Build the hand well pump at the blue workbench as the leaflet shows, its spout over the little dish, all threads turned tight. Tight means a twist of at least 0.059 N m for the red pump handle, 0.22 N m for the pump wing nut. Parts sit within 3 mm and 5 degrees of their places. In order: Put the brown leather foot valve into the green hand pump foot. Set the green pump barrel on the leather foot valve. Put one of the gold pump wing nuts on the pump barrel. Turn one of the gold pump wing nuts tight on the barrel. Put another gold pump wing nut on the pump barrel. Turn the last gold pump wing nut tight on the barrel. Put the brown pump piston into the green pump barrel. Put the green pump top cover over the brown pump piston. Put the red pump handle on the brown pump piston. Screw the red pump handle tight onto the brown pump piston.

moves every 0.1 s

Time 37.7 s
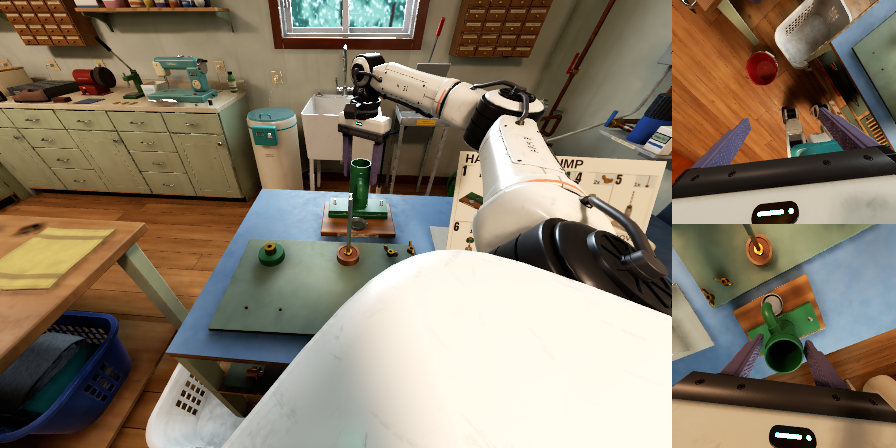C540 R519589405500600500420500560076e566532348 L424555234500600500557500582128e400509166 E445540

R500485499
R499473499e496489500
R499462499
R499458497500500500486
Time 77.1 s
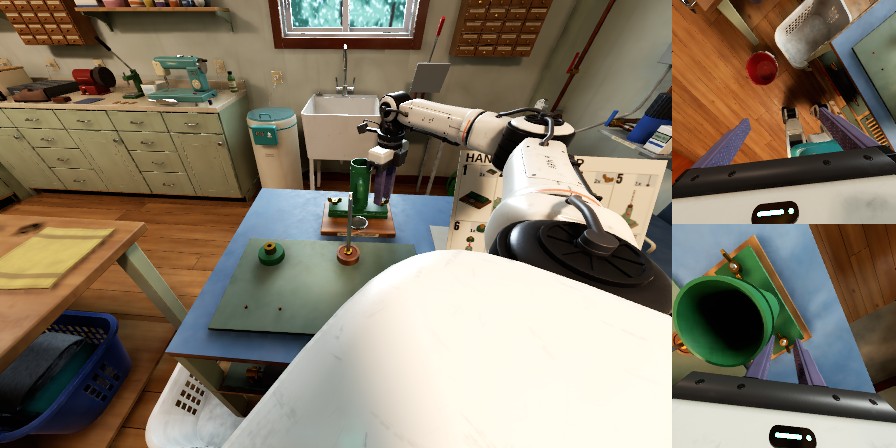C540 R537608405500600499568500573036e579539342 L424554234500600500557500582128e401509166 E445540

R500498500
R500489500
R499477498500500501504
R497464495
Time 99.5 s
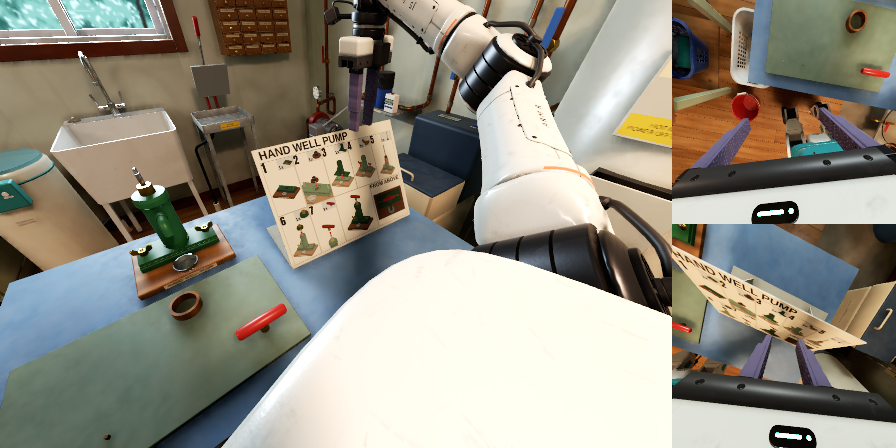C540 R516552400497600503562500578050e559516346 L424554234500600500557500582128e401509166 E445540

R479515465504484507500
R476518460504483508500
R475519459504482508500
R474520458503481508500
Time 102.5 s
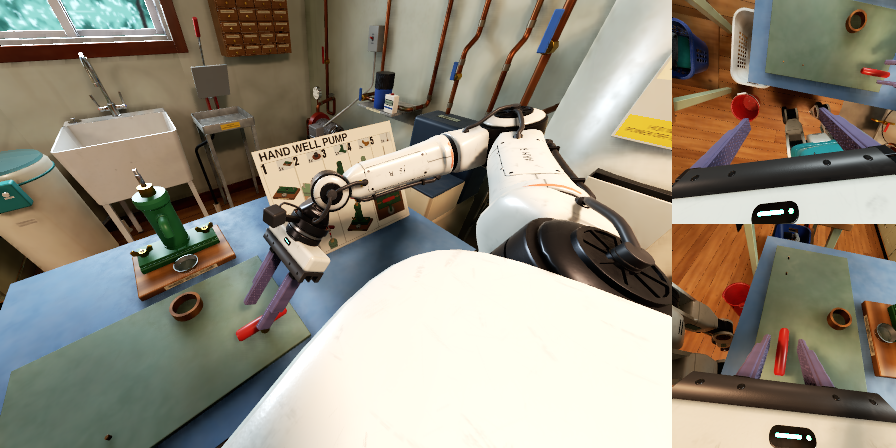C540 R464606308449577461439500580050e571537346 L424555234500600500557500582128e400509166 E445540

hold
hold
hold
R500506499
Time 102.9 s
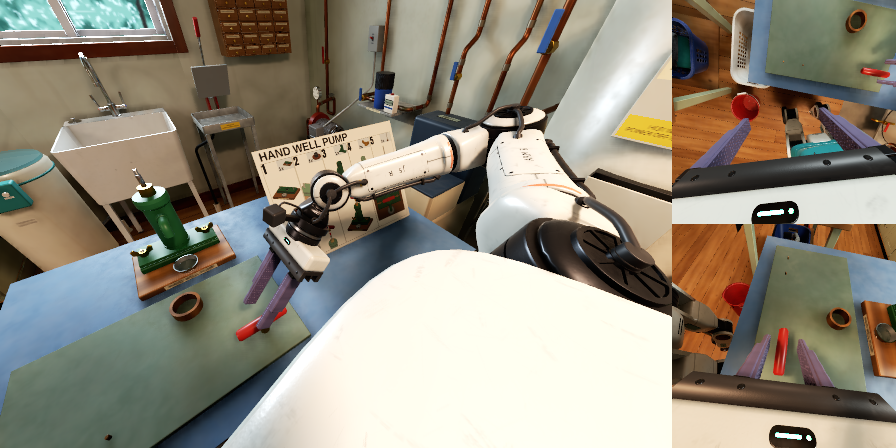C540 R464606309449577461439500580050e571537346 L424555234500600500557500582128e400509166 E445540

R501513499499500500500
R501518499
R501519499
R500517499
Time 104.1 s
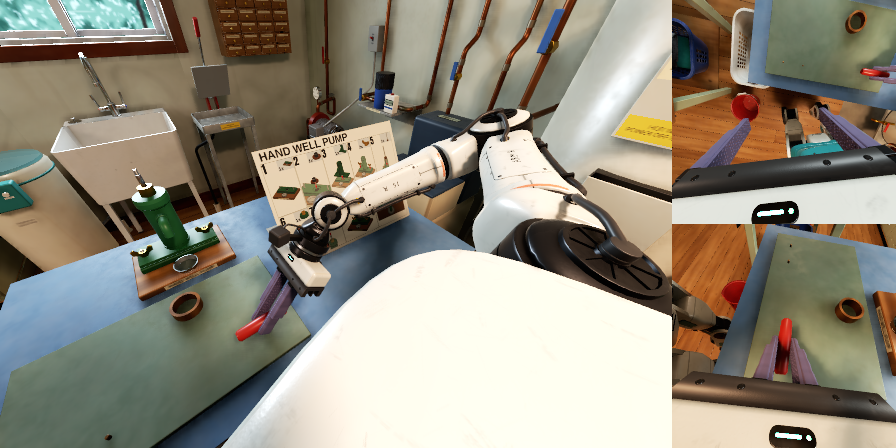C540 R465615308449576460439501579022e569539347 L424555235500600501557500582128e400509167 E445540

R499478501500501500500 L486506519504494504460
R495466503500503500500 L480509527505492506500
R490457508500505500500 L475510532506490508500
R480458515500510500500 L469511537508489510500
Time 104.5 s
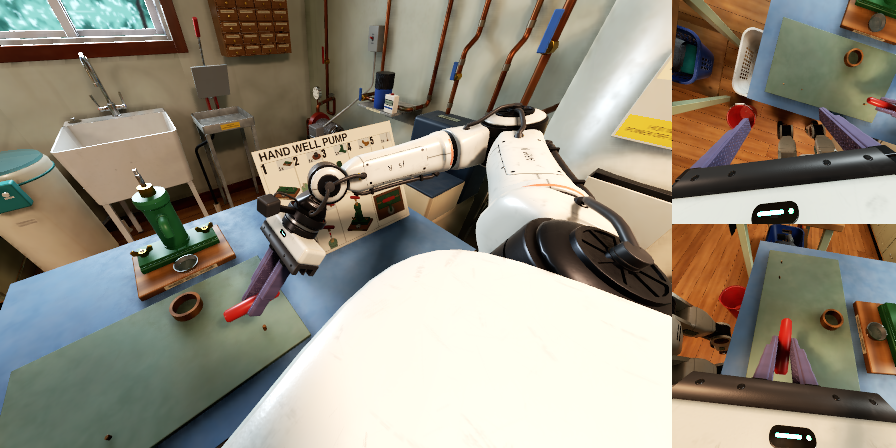C540 R461600311446576464445500583022e571537346 L414559247489599507545498589128e400510172 E445540

R471462522500516500500 L464512542510488512500
R465466526500519500500e480483506 L459513546511488513460e500502519
R463468528500521500500e476479506 L457512547512489514460e501502520
R463469530500521501500e474479505 L456509547513490516460e501504521
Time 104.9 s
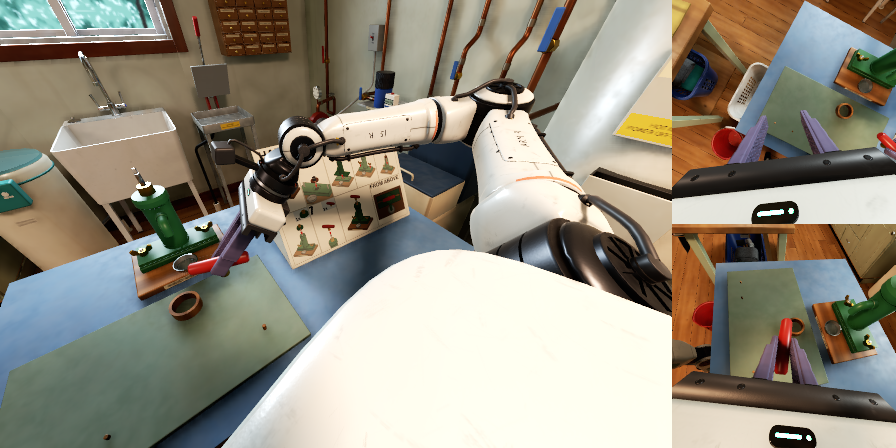C540 R446584322439577481471501596022e563529349 L396563267468593519530491595051e400510181 E445540

R463469530500521501500 L456507547513492517479e500506522
R463469530500522501500 L456504549514494518500e501506524
R464469529501522500500 L457502550515495519500e502507525
R464469529501521500500 L461499552516498521500e503509527
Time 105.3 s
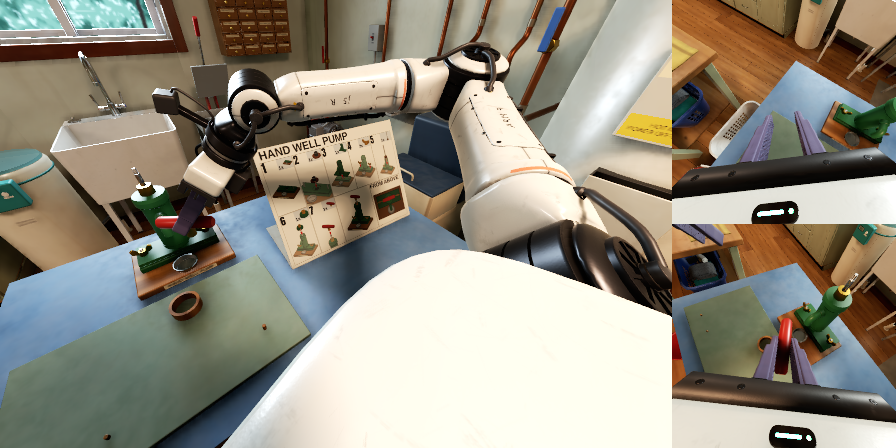C540 R430571335436577501503500600022e549519349 L377565288443576531525480595040e400513192 E445540

R465469530500521501500 L465496555516501522500e503513527
R465469530500522501500 L472492559516505523500e504516529
R465469530501522501500 L481490561516508524500e506517530
R465471530501522500500 L494488563515513525500e507519529
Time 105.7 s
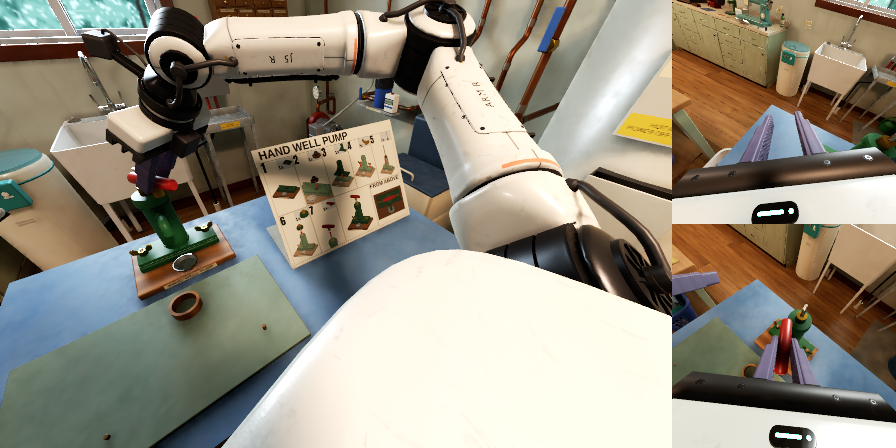C540 R415557348440577522534501594022e532508345 L366562313426544551541470586040e402519205 E445540

R465474530501522500500 L507489564513517524500e508521528
R465480530501522501500 L521492562511520523500e509521526
R467488530501521501500 L532496558508521521500e510522524
R474497524501517500500 L541501552505522519500e510521521
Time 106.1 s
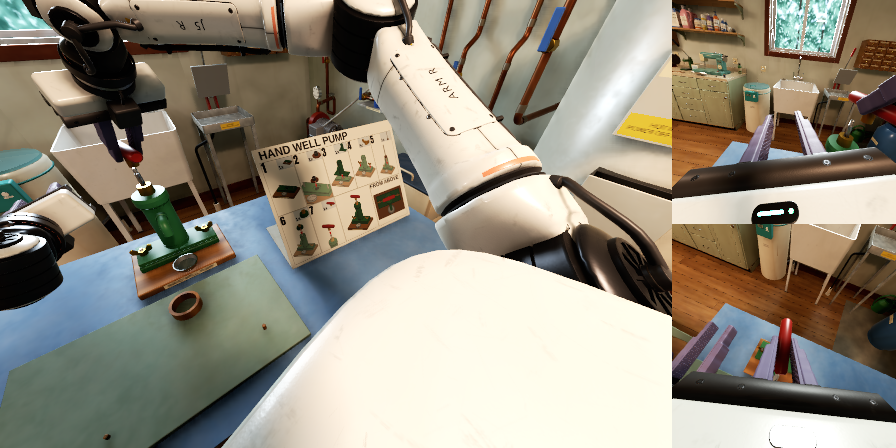C540 R400549361449577539562501578022e511502336 L376559340435513575572479566040e407528217 E445540

R483501516501512500500 L545506545503522517500e509520517
R492502508 L545509536501520514500e508518514
L541511529500518512500e508515513
L535511521499514510500
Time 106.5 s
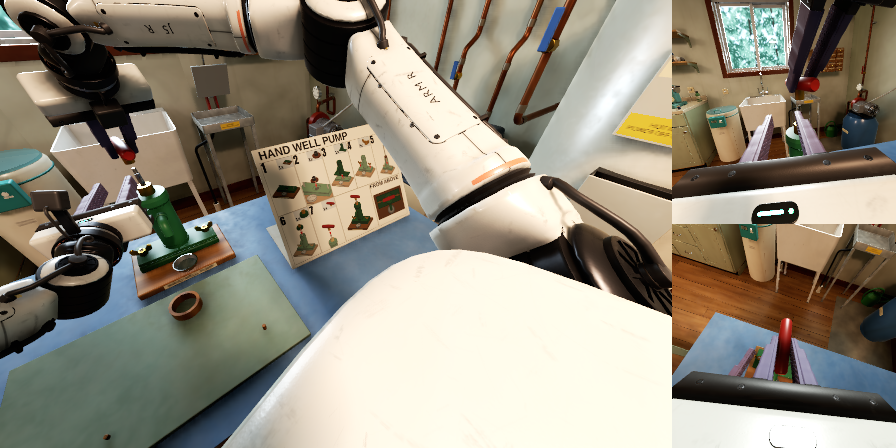C540 R396550364453576544568500573022e503503333 L394563354457501590590495543040e411535224 E445540

L527510515499511507500
L515506508499506504500
L505502502
L501500500500501500500
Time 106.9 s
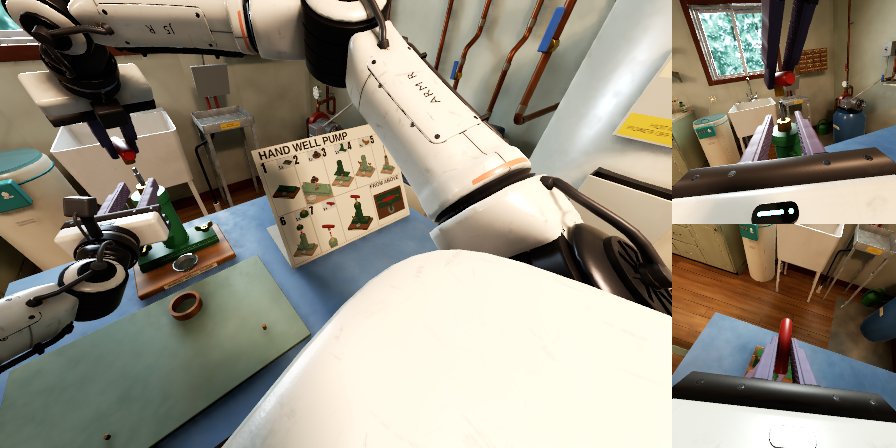C540 R397550364452576544568500574022e504503333 L400565357464500593593500536040e412538226 E445540

hold
hold
R500501500 L498500503
L496499507
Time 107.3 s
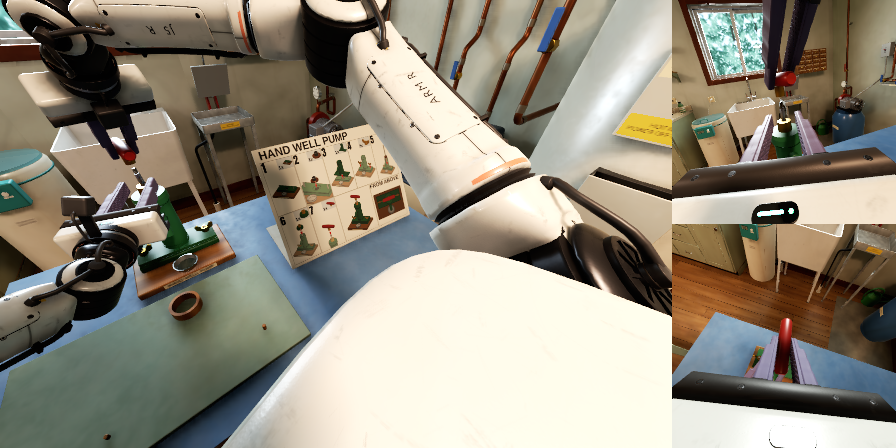C540 R397550364453576544568500574022e504503333 L399565358464500593593500536040e412538226 E445540

R500502501 L495499511
R500502501 L494500512
R500502500 L495500512e509501509
R499502500 L496500510
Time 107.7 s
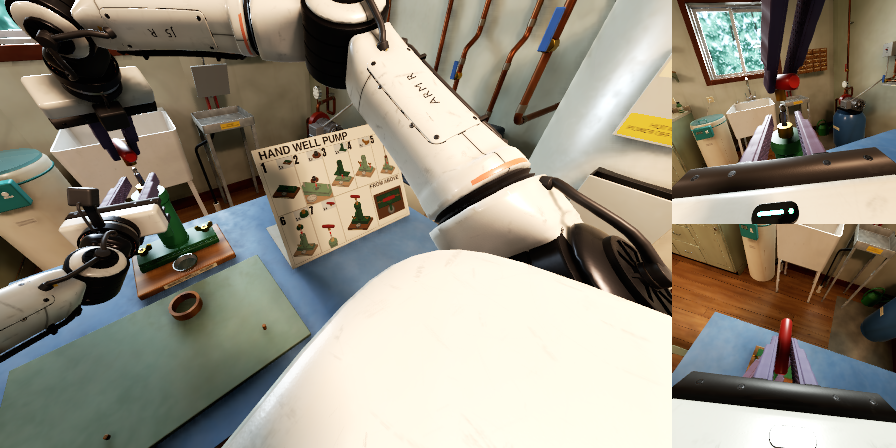C540 R397551364453576544568500574022e504503333 L397565364464500593593500536040e415540230 E445540

L497499507
L498500504
R500500499
hold
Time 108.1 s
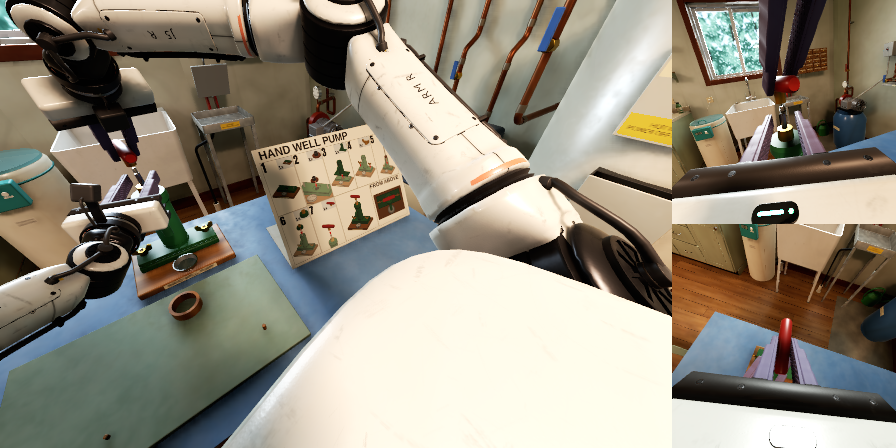C540 R396552364453576544568500574022e503504333 L396565365464500593593500536040e417541231 E445540

hold
L500500500500500500466
hold
hold
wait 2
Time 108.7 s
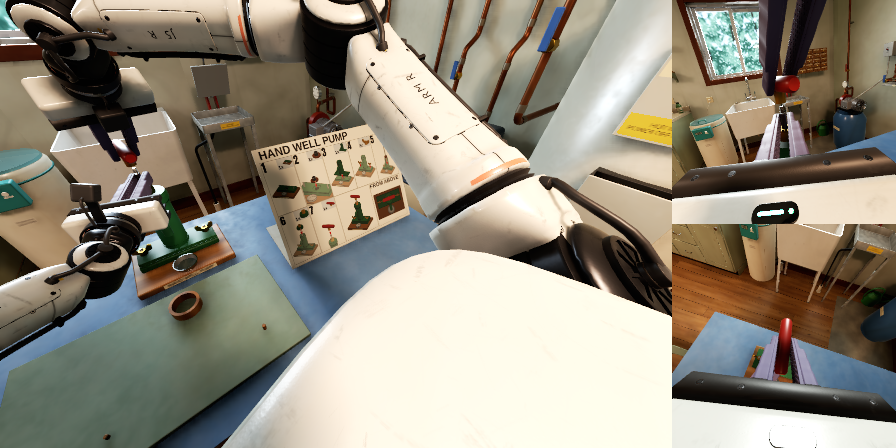C540 R396551364453576544568500574022e504503333 L396565365464500593593500536009e417541231 E445540

hold
hold
R500503500
R500506500 L500500500500500500504
R501507500
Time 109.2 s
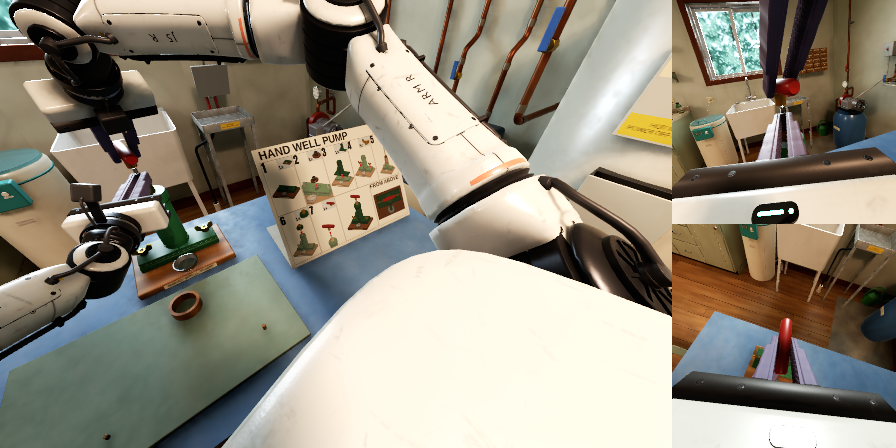C540 R396553364452576544568500574022e504504333 L396565365464500593593500536009e417541231 E445540

R501506500
R500506500
R500506500499500500500
R500503500
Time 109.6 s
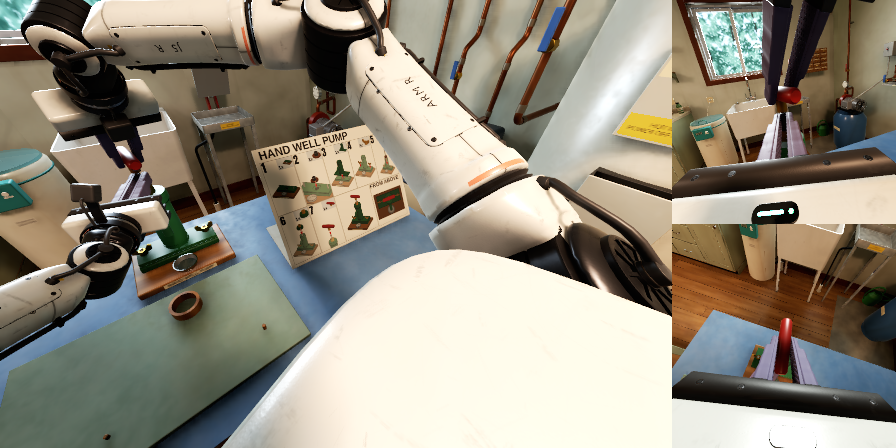C540 R396555364452576544568500574022e504505334 L396565365464500593593500536009e417541231 E445540

R500502499
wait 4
R500502500499500500512
hold
hold
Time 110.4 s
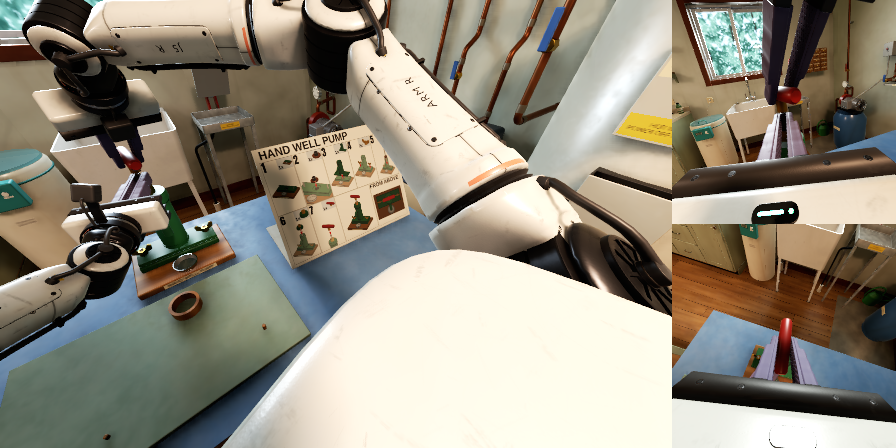C540 R396555364452576544568500574023e504505334 L396565365464500593593500536009e417541231 E445540

hold
hold
hold
R500495500
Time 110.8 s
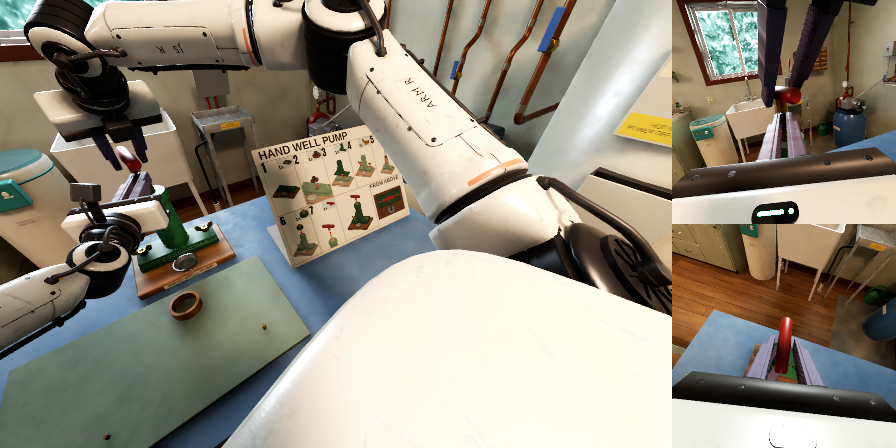C540 R396556364452577543568501574034e504505334 L396565365464500593593500536009e417540231 E445540

R500487500
R500481500
R500480500
R501485504500500500466
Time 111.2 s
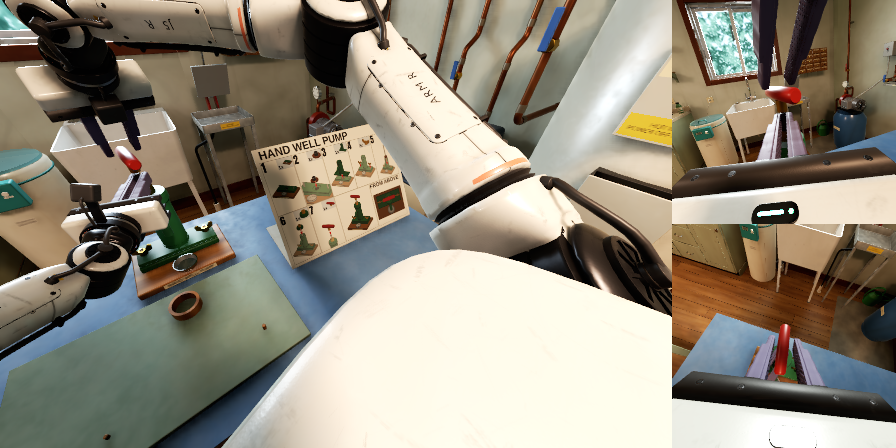C540 R396548364452577543568501574034e504503333 L396565365464500593593500536009e417541231 E445540

R505493514
R508499522
R508502523
R508507516
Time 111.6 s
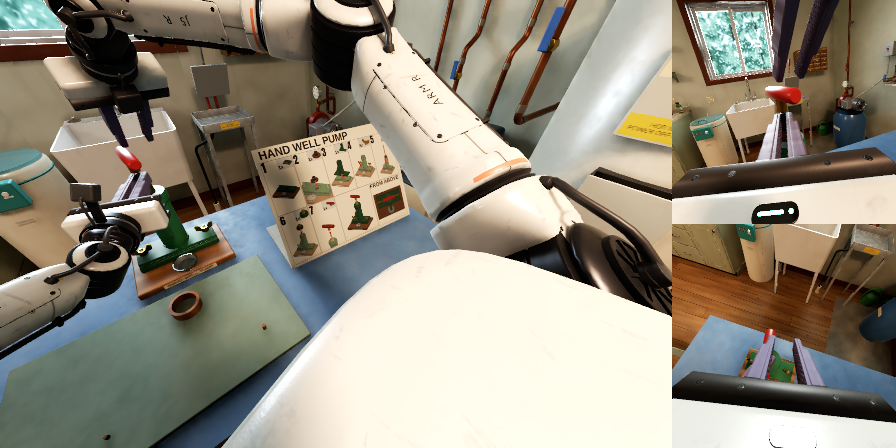C540 R400548373452577543568501574034e506504335 L396565365464500593593500536009e417540231 E445540

R507514505
R509518496
R510519489
R510515482
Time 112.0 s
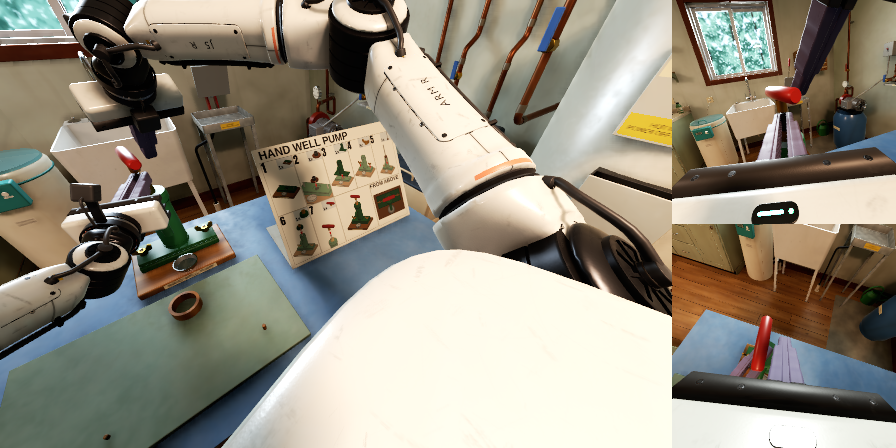C540 R404555370452576543568501573000e510506338 L396565365464500593593500536009e417540231 E445540

R507508473
R499503469
R488501470500500499500
R476501475
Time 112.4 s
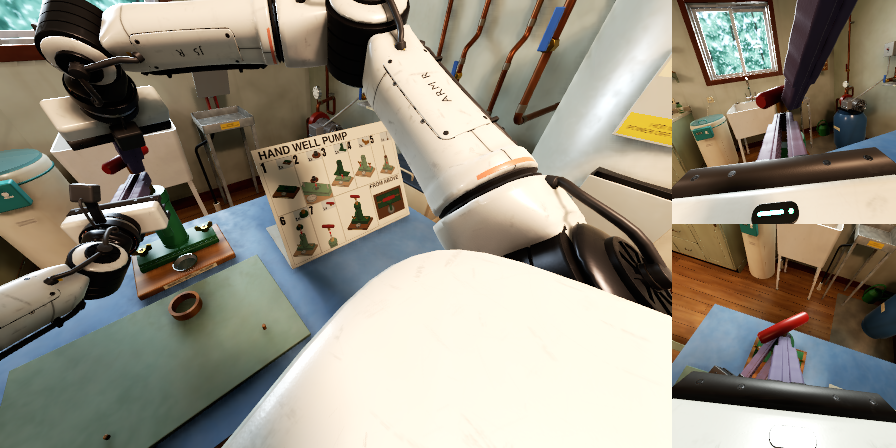C540 R401557357452576544568500574000e510504336 L396565365464500593593500536009e417541231 E445540

R469500486e469500482
R468500500
R470500512
R477500522
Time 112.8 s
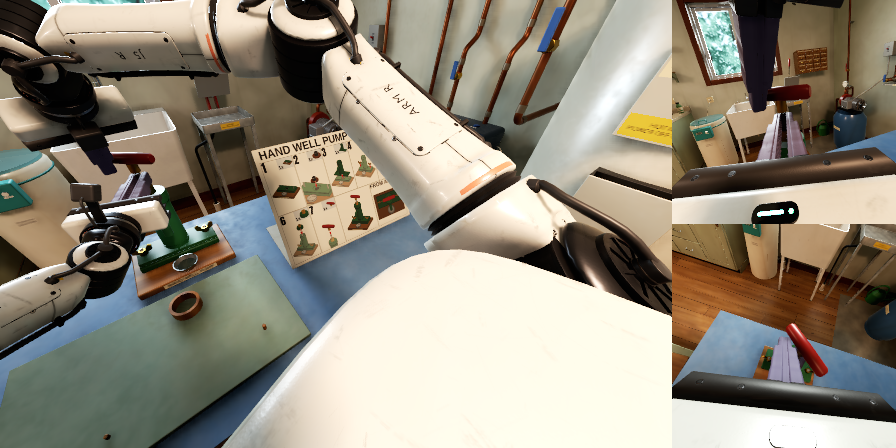C540 R388557359453577543568500573000e496506329 L396565365464500593593500536009e417540231 E445540

R487500530
R500499533
R512499532
R523499526
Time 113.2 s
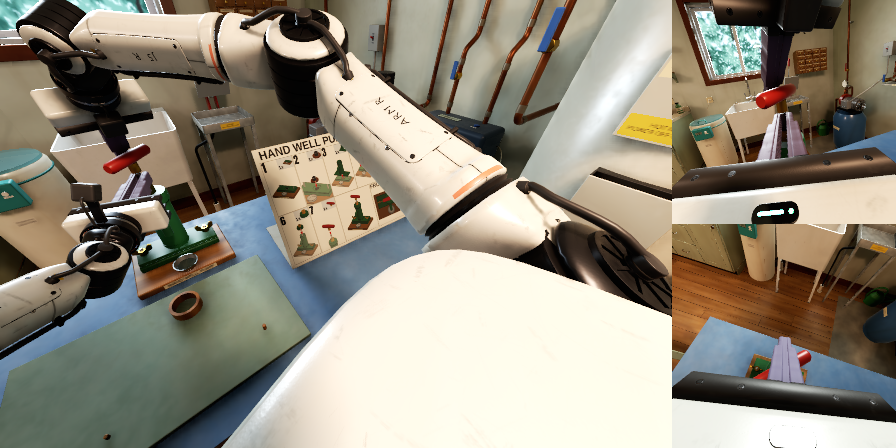C540 R390557372453577543568500573000e494511330 L396565365464500593593500536009e417540231 E445540

R531500513
R533500500
R531500488
R523500478
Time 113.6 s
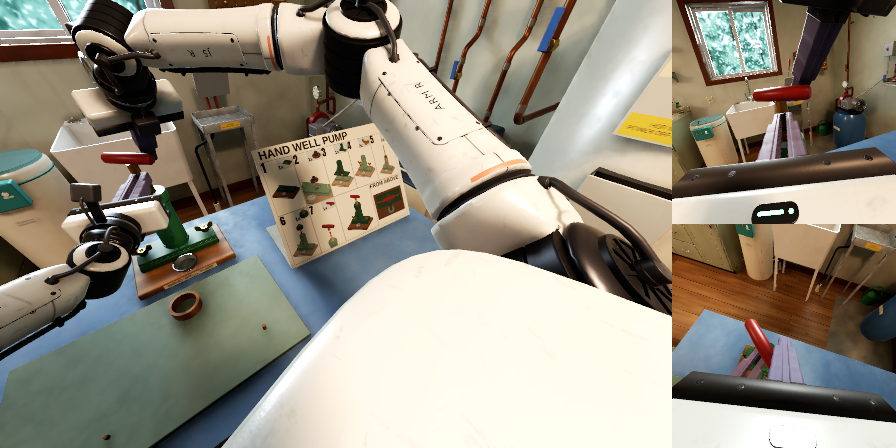C540 R403556371452576544568500574000e509507338 L396565365464500593593500536009e417541231 E445540

R512500470
R500501467e498489493
R488501469
R477500475
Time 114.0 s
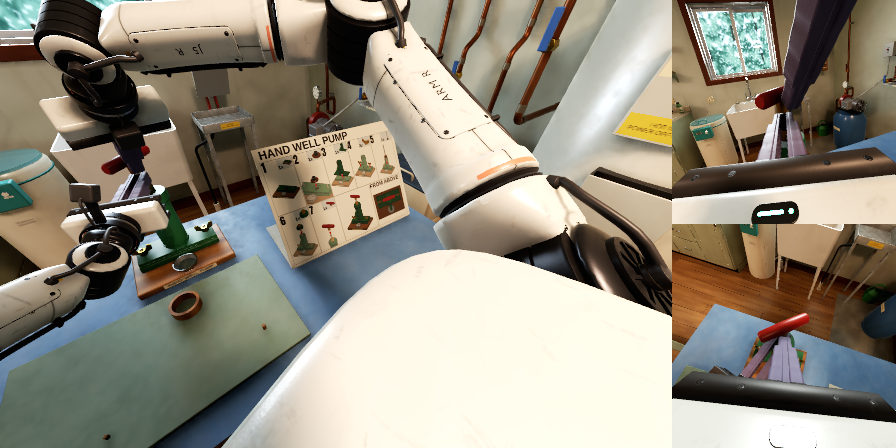C540 R401556357453576544568500573000e509503336 L396565365464500593593500536009e417541231 E445540

R469500486
R468500499
R469500512 L500500500500500500500
R477500523
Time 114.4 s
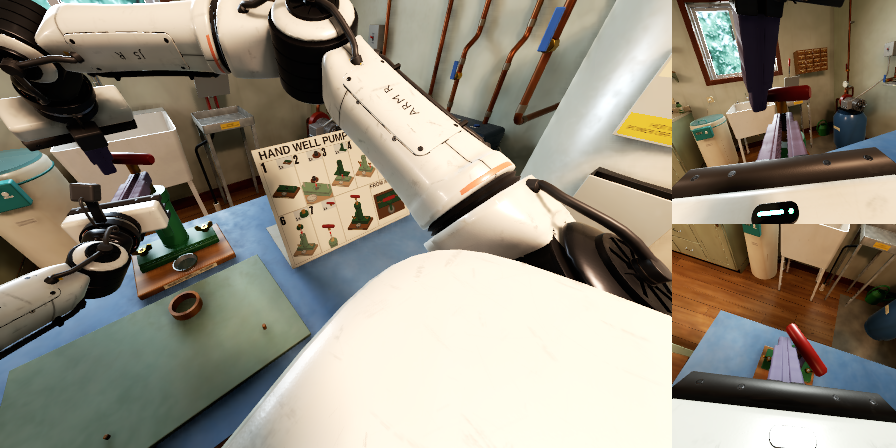C540 R388557359453577543568500573000e496506329 L396565365464500593593500536009e417540231 E445540

R487500530
R499499533
R512499531
R524499526 L500500500
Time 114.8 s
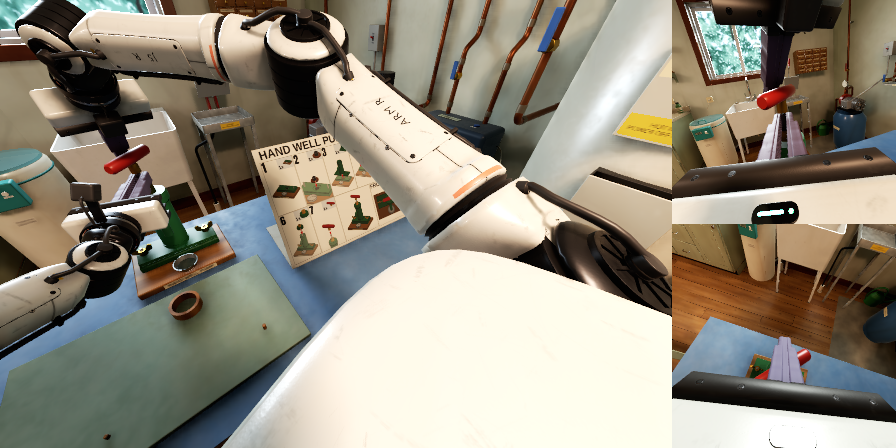C540 R390557372453577543568500573000e494511330 L396565365464500593593500536009e417540231 E445540

R531500514
R532500500
R530500488
R523500478e524487506
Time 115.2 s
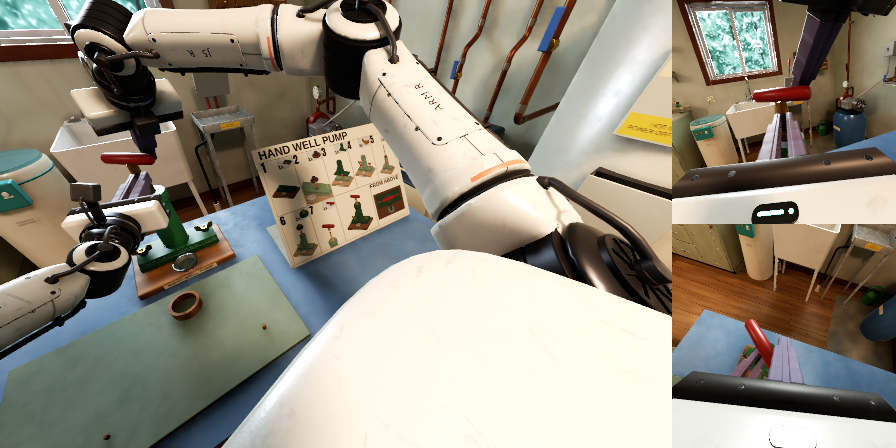C540 R403556371452576544568500574000e509508338 L396565365464500593593500536009e417540231 E445540

R513501471
R501501468
R488501469
R477500474
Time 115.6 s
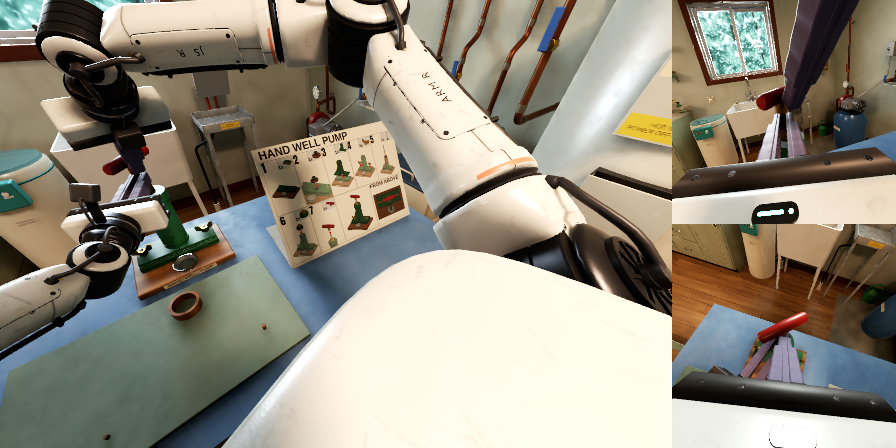C540 R401557357452576544568500574000e510504336 L396565365464500593593500536009e417541231 E445540

R469500485
R468500500
R469500512
R477500522
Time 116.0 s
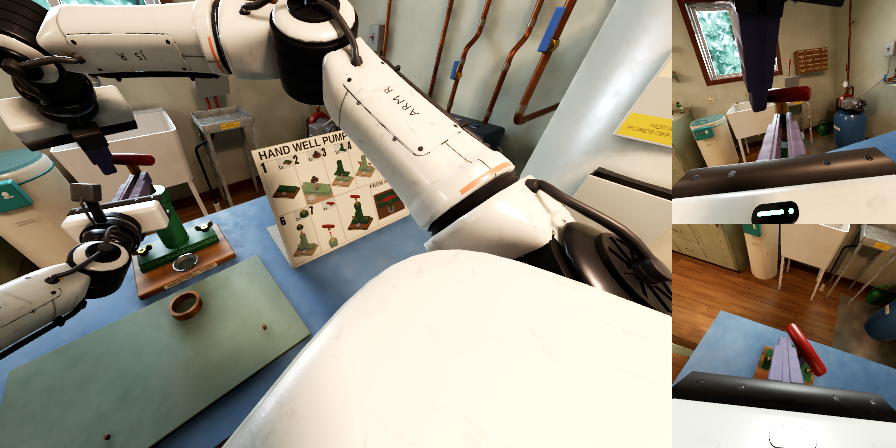C540 R388557359453577543568500573000e496507330 L396565365464500593593500536009e417541231 E445540

R487500530
R499499533
R511499531
R523500525
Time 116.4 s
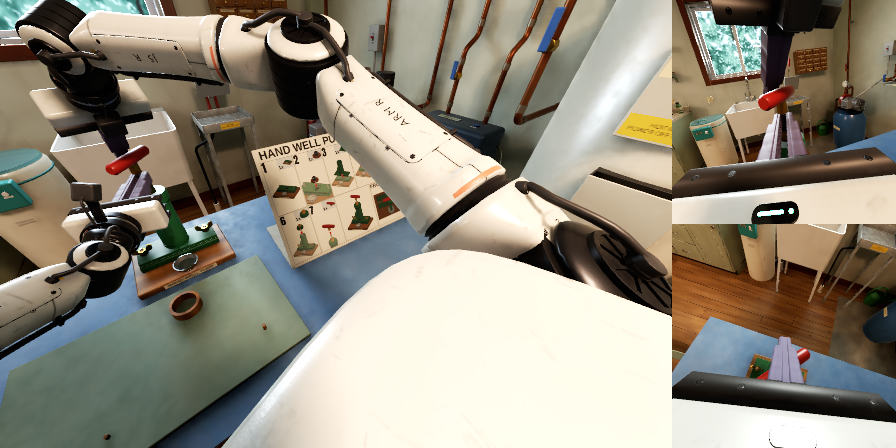C540 R390557372453577543568500573000e494511330 L396565365464500593593500536009e417540231 E445540

R530500514
R532499501
R531500489e533487513
R524501478e525486506
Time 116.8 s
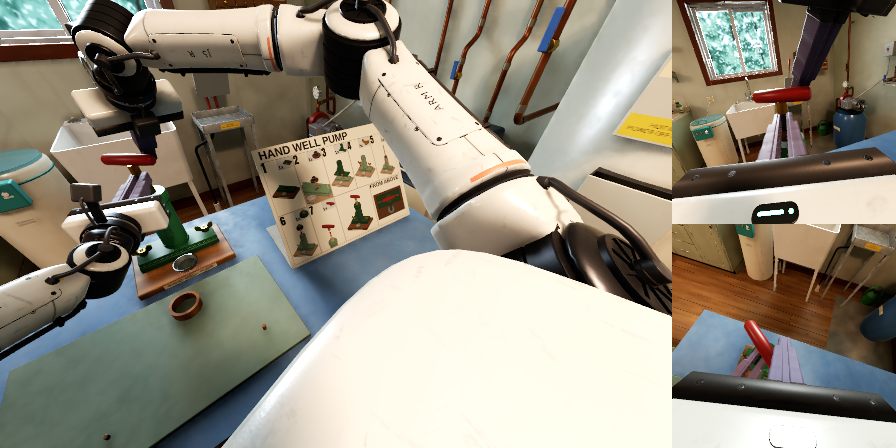C540 R403557371452576544568500574000e509508338 L396565365464500593593500536009e417541231 E445540

R513500470
R501500468
R488500469
R477501473
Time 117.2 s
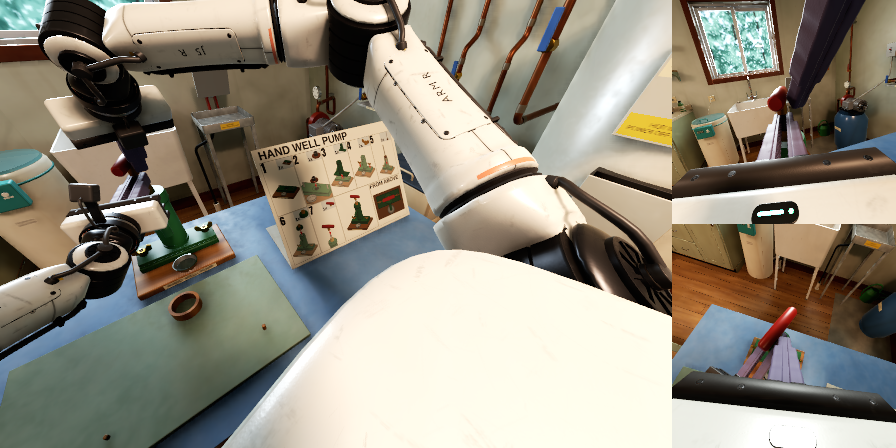C540 R402557359453576544569500573000e510504336 L395565365463500593593499537010e417541231 E445540

R466501480
R470500490
R484499498
hold
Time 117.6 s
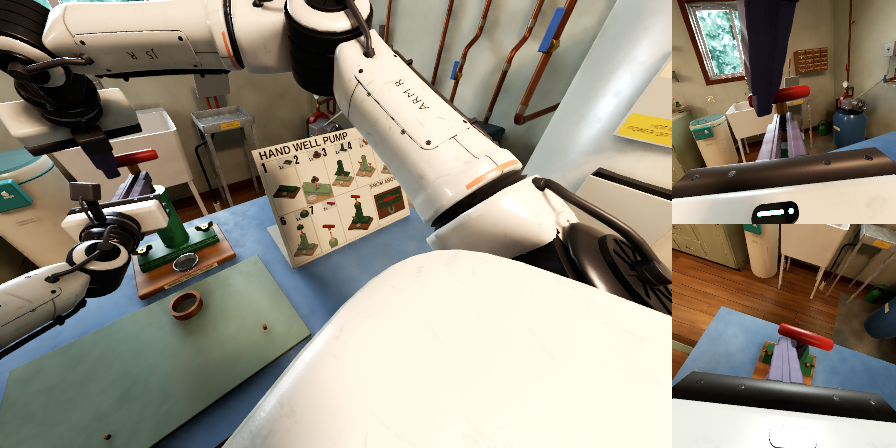C540 R393557354453577543568500573000e500505331 L396565365464500593593500536009e417541231 E445540

L502500499
R500499502
R503499502 L501500499500500500540
R508499501
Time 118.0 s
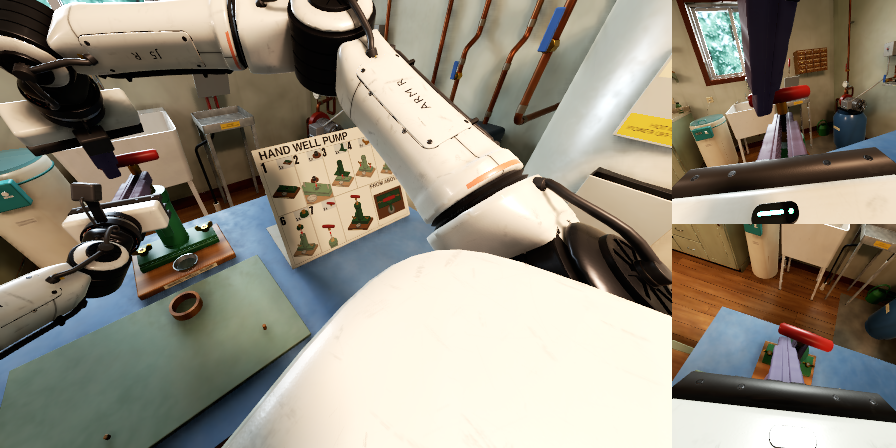C540 R394557355453577543568500574000e501505332 L396565365464500593593500536009e417541232 E445540

R509493501
R504484500
R500473499500500500540
R501465497500500500540
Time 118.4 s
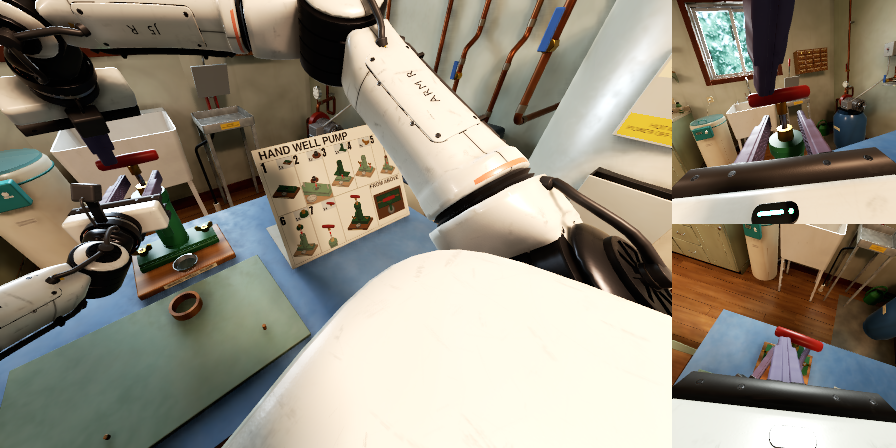C540 R396548354453577543568500573000e503502332 L396565365464500593593500536049e417541231 E445540

R507467492500500500540 L501500497
R514478485500500500540 L503500491
R521491479500500500529 L506500484
R526501475e522487503 L509499477
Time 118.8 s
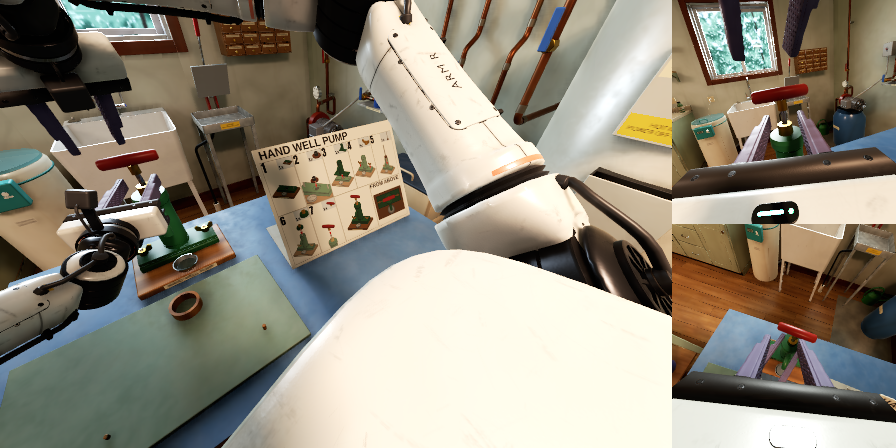C540 R403540347452576543568501574050e508497331 L398565360464500593593500536049e414539228 E445540

R526505476 L511499472
R520505480 L511500471e485489480
R511504488 L509500475e489491485
R504502496 L506500482e492494488
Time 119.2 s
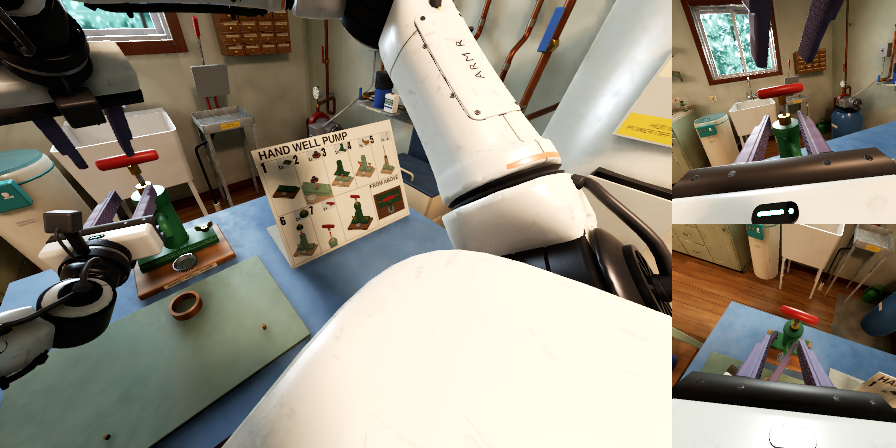C540 R410542340452576544568500574050e514494332 L402565348464500593593500536049e408535220 E445540

L504501489
L502500496
L500500499
hold
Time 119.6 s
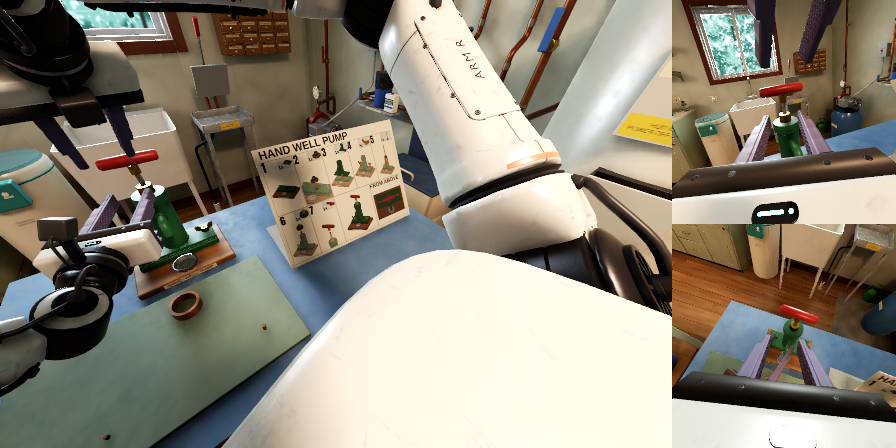C540 R410542340452577543568501574050e514494332 L403565346464500593593500536049e407534218 E445540

hold
hold
hold
hold
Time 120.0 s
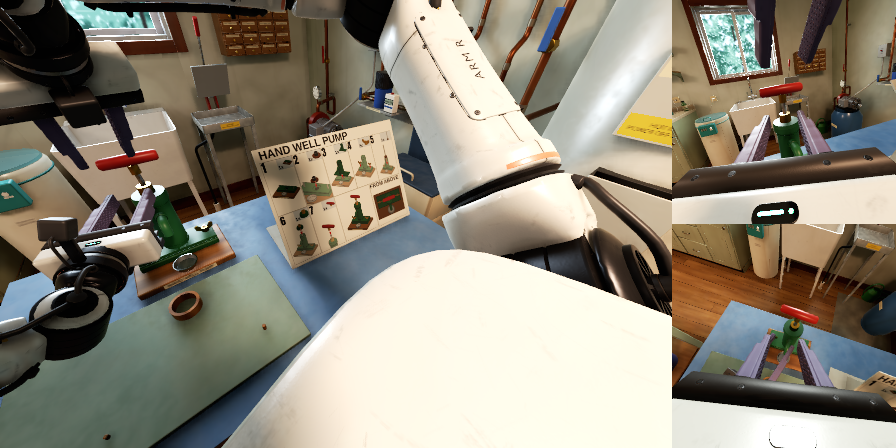C540 R410542340452577543568501574050e514494332 L403565346464500593593500536049e407534218 E445540

hold
hold
hold
hold
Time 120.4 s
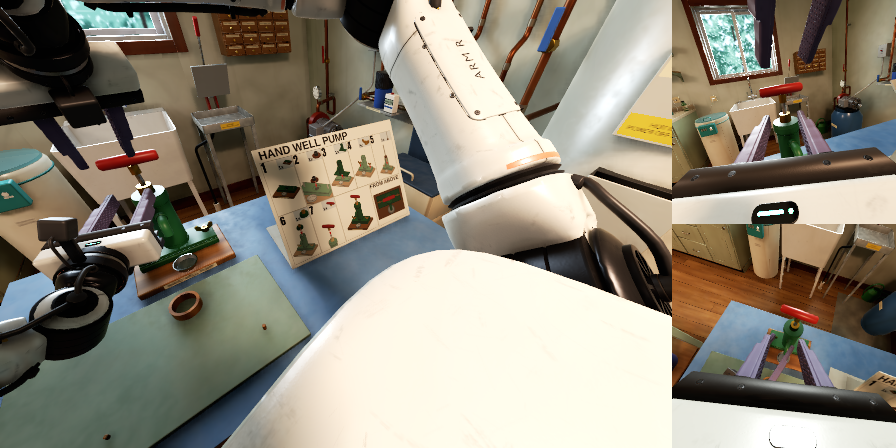C540 R410542340452577543568501574050e514494332 L403565346464500593593500536049e407534218 E445540

done
